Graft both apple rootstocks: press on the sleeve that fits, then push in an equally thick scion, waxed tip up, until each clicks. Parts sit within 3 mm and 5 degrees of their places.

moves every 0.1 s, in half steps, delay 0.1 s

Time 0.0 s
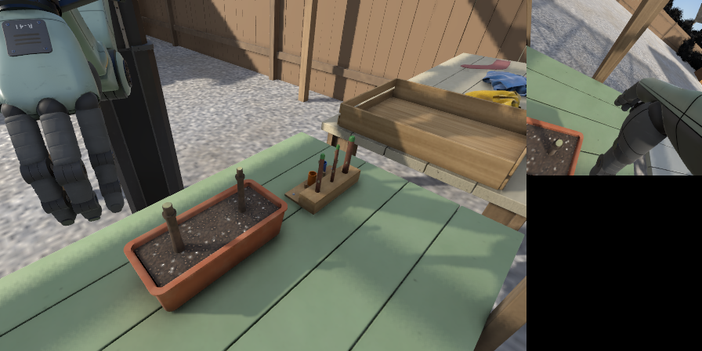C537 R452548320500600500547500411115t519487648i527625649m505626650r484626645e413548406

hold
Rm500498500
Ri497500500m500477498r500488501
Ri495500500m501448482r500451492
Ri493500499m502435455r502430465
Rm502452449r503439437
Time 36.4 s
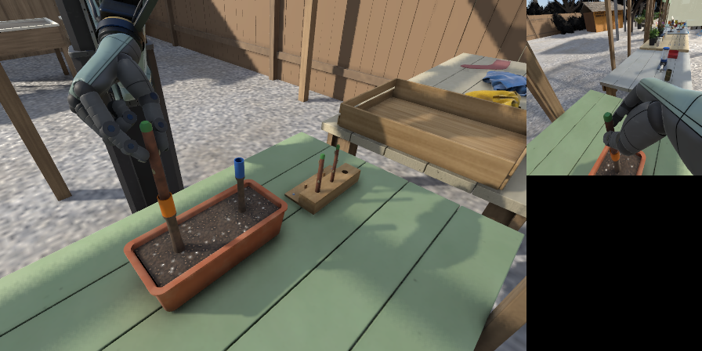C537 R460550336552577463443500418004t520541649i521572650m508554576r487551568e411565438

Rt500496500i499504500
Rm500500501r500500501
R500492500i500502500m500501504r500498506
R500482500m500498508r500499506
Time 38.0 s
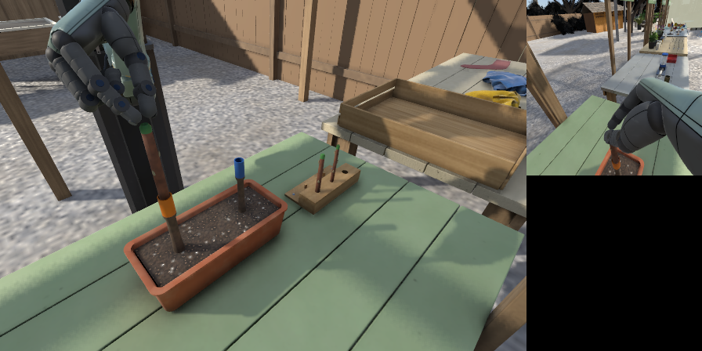C537 R460536335552577463443500418000t520544649i522566651m508552589r487549579e416561429

R499514502t500504500
R499518502t500504500
R499520502t500503499i501495499
R500524500t500508497i502489497m500500497r500500497
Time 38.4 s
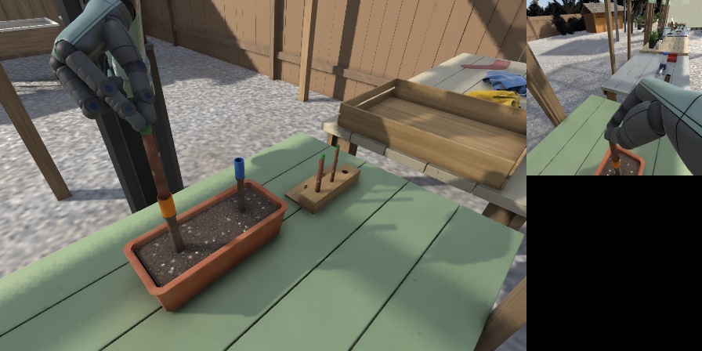C537 R460539336552577463443500418000t521548649i523564651m508552589r487549579e415562431

R501528498t500514495i502484494m500499496
R501534498t499515495i502483494r500500496
Rt498509497i501492497m500500496r500500497
Rt498508498i501495499m500500496r500500497
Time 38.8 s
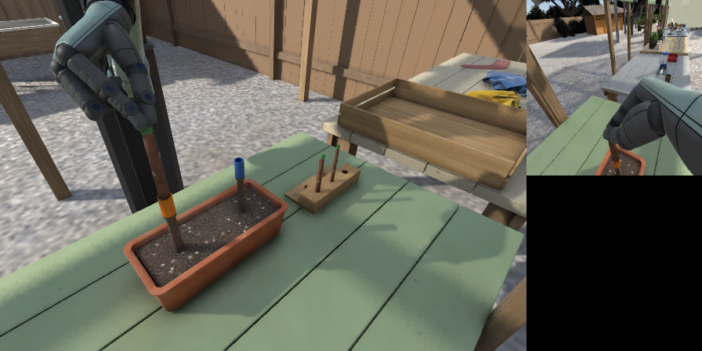C537 R460539336553576462443499418000t523547649i523560650m508551586r487549576e414563433

Rt498516495i502487495r500500497
Rt498517494i502485494m500500496r500500497
Rm500500496r500501497
R503522495
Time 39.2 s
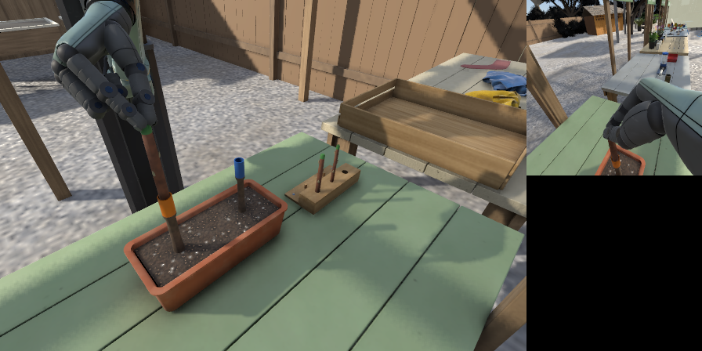C537 R460539336553576462443499418000t523548649i524561650m508552581r487549572e414563433

R504512495m500501497r500501497
R504502495r500501497
R502490496
R500476504t499510496i501491496m500500502r500500501
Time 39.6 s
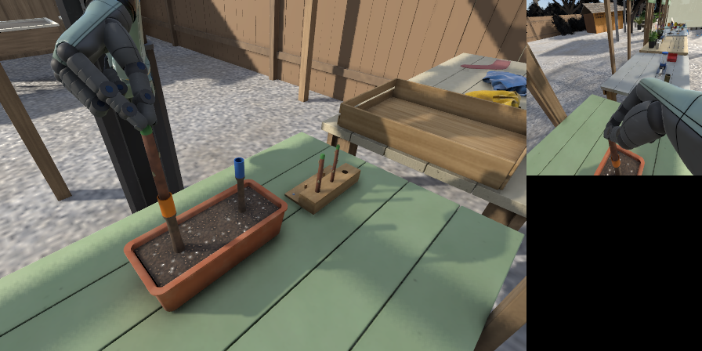C537 R460539336552577463443500418000t522548649i524562650m508553577r487551568e414562432

R499466517t499497499i499504499m500500507r500499506
R511470536t498487500i497517501m500500507r500497509
R530482554t498486501i497515500m500500507r500497508
R549506564m499500507r500499506
